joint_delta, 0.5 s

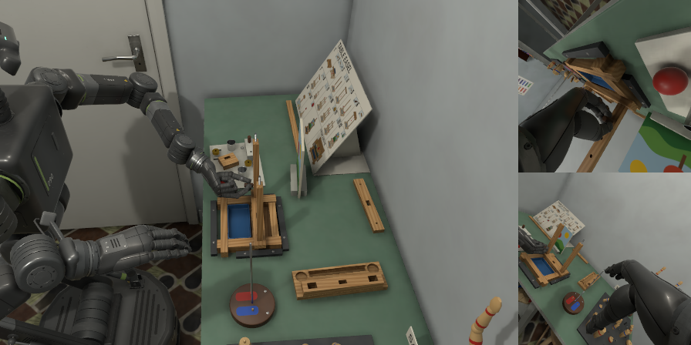R joints 96 104 -70 135 -84 45 -169, 370 -317 313, 38 18 -91, 82 38 42, 96, tips 15 -12 123, 21 106 124, 4 106 125, -13 107 122, -28 104 102. L joints 55 43 -78 109 -2 -30 -47, 560 75 92, 100 -5 -3, 6 87 50, 4, tips 15 -37 125, 23 -57 125, 6 -53 125, -10 -42 58, -22 -41 53. Torso joints 275. Base. Camera 535 -809 1021, 5 71 -71, 100 -7 0

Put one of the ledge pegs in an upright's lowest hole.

L503498500494503504500496t500494498i499504499m500502499r500500500l500500501 B500500500
